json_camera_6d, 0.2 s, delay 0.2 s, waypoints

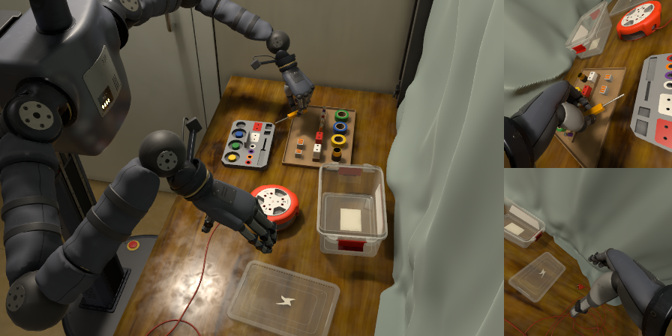R -25 115 923, 3 70 72, 98 11 -16, 96, tips 15 -12 123, 21 106 124, 4 106 125, -13 107 122, -28 104 102. L 141 -179 1623, 7 73 68, -58 -53 62, 2, tips 15 -35 124, 16 -59 125, 7 -45 63, -10 -42 56, -22 -41 51. Base. Camera 1123, -4 -70 -72
{"right": {"position": [-0.025, 0.115, 0.923], "rotation": [0.188, -0.709, 0.680, 0.982, 0.111, -0.156], "gripper": 0.096, "thumb": [0.015, -0.012, 0.123], "index": [0.021, 0.106, 0.124], "middle": [0.004, 0.106, 0.125], "ring": [-0.013, 0.107, 0.122], "little": [-0.028, 0.104, 0.102]}, "left": {"position": [0.141, -0.179, 1.623], "rotation": [-0.812, 0.438, -0.384, -0.579, -0.530, 0.620], "gripper": 0.002, "thumb": [0.015, -0.035, 0.124], "index": [0.016, -0.059, 0.125], "middle": [0.007, -0.045, 0.063], "ring": [-0.010, -0.042, 0.056], "little": [-0.022, -0.041, 0.051]}, "base": [0.000, 0.000, 0.000]}

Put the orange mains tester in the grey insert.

{"right": {"position": [-0.025, 0.115, 0.923], "rotation": [0.188, -0.709, 0.680, 0.981, 0.111, -0.156], "gripper": 0.096, "thumb": [0.015, -0.012, 0.123], "index": [0.021, 0.106, 0.124], "middle": [0.004, 0.106, 0.125], "ring": [-0.013, 0.107, 0.122], "little": [-0.028, 0.104, 0.102]}, "left": {"position": [0.126, -0.166, 1.611], "rotation": [-0.952, 0.244, -0.187, -0.303, -0.636, 0.710], "gripper": 0.001, "thumb": [0.017, -0.051, 0.119], "index": [0.018, -0.043, 0.119], "middle": [0.007, -0.045, 0.063], "ring": [-0.010, -0.041, 0.057], "little": [-0.021, -0.040, 0.052]}, "base": [0.000, 0.000, 0.000]}
